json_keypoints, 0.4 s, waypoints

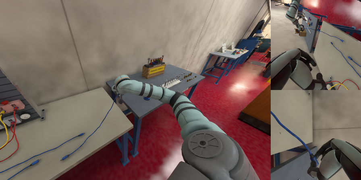R 555 -288 245, 25 -53 -81, 91 41 1, 3, tips 15 27 91, 15 49 92, 6 37 55. L 442 334 323, 57 11 -82, -17 99 1, 13, tips 15 -22 91, 14 -57 92, 6 -37 62. Base. Head -38 31. Camera 112 -54 623, 63 -52 -57, -61 -79 6
{"right": {"points": [525.3, -224.6, 342.7, 544.6, -292.2, 244.8, 565.2, -282.9, 245.1], "thumb": [14.9, 27.5, 90.5], "index": [15.2, 48.6, 92.1], "middle": [5.5, 36.9, 54.7]}, "left": {"points": [373.5, 321.5, 420.8, 438.8, 350.2, 323.0, 444.3, 318.1, 322.7], "thumb": [14.5, -21.8, 90.7], "index": [14.3, -57.4, 91.8], "middle": [5.6, -36.6, 61.8]}, "base": [0.0, 0.0, 0.000], "head": [-0.656, 0.541]}

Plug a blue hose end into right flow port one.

{"right": {"points": [526.3, -225.3, 345.9, 546.0, -291.9, 247.6, 564.2, -283.7, 247.7], "thumb": [14.6, 30.3, 89.1], "index": [16.3, 45.2, 89.9], "middle": [5.5, 36.9, 54.8]}, "left": {"points": [375.5, 321.4, 425.0, 439.7, 349.6, 326.3, 445.2, 317.8, 326.1], "thumb": [14.6, -21.8, 90.7], "index": [14.3, -56.8, 91.7], "middle": [5.6, -37.1, 61.1]}}
